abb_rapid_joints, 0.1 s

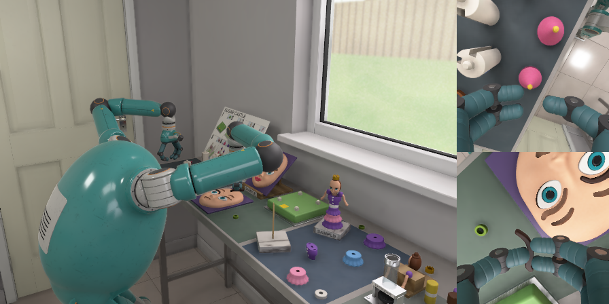R joints 122 50 -76 105 103 -91 25, 454 -39 76, 0 0 -100, 54 84 0, 1, tips 0 -12 130, 12 6 131, -12 6 132. L joints 90 118 -54 128 -66 87 -122, 349 379 96, -2 0 -100, -94 -35 1, 20, tips 0 19 130, 12 -18 131, -12 -18 131. Torso joints 385. Base. Camera -289 -1266 675, 48 83 -30, 86 -50 -1
T_ROB_R: MoveAbsJ [122.3,49.8,-75.7,105.1,103.0,-90.6,24.9], vmax, fine, tool0;
T_ROB_R: g_MoveTo 0.9;
T_ROB_R: Set_thumb [0.0,-12.3,130.1];
T_ROB_R: Set_index [11.5,5.8,130.6];
T_ROB_R: Set_middle [-11.5,5.7,131.7];
T_ROB_L: MoveAbsJ [90.0,118.1,-53.8,128.5,-66.3,87.2,-122.4], vmax, fine, tool0;
T_ROB_L: g_MoveTo 19.7;
T_ROB_L: Set_thumb [0.0,19.3,129.7];
T_ROB_L: Set_index [11.5,-17.6,130.6];
T_ROB_L: Set_middle [-11.5,-17.5,130.9];
Set_torso [385.5];
Set_base [0.0,0.0,0.0];

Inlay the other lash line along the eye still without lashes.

T_ROB_R: MoveAbsJ [123.2,48.9,-76.8,105.0,103.5,-89.7,44.6], vmax, fine, tool0;
T_ROB_R: g_MoveTo 0.0;
T_ROB_R: Set_thumb [0.0,-9.0,128.2];
T_ROB_R: Set_index [11.5,5.1,130.4];
T_ROB_R: Set_middle [-11.5,0.7,128.7];
T_ROB_L: MoveAbsJ [89.9,118.0,-54.0,128.5,-66.5,87.1,-122.4], vmax, fine, tool0;
T_ROB_L: g_MoveTo 19.2;
T_ROB_L: Set_thumb [0.0,19.6,129.7];
T_ROB_L: Set_index [11.5,-17.0,130.5];
T_ROB_L: Set_middle [-11.5,-16.9,130.8];
Set_base [0.0,0.1,0.0];
